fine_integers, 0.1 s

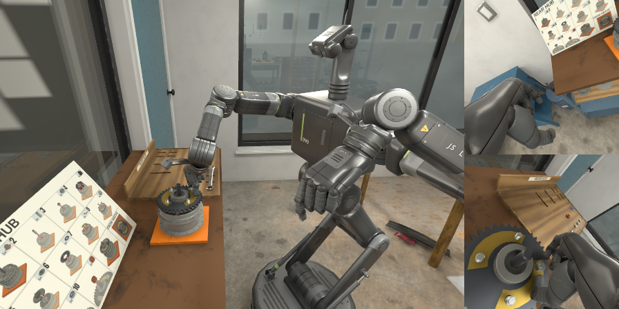R 514 -71 120, 0 0 -100, 1 -100 0, 17, tips 16 25 107, 17 71 108, 7 43 72, -10 40 61, -22 39 55. L 361 360 301, 0 -1 -100, -100 1 0, 33, tips 15 -14 124, 15 -80 125, 6 -43 74, -10 -40 66, -21 -39 60. Base. Camera 672 671 617, -35 -83 -43, -92 39 0
51381,-7124,11956,-31368,-118,55,1703,1618,2514,10658,1667,7129,10810,656,4305,7199,-977,4006,6116,-2179,3937,5533,36070,35956,30055,22103,-22247,97,3294,1494,-1365,12421,1496,-8006,12499,636,-4312,7429,-1020,-3991,6553,-2126,-3863,6004,0,0,0

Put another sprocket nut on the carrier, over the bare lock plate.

51386,-7128,11990,-31369,-116,47,1585,1703,2526,10658,1667,6829,10810,656,4353,7373,-977,4006,6516,-2149,3959,5714,36056,35959,30057,22103,-22251,101,3274,1435,-1340,12437,1493,-8001,12497,651,-4281,7387,-1032,-4006,6562,-2092,-3863,5984,-9,1,4
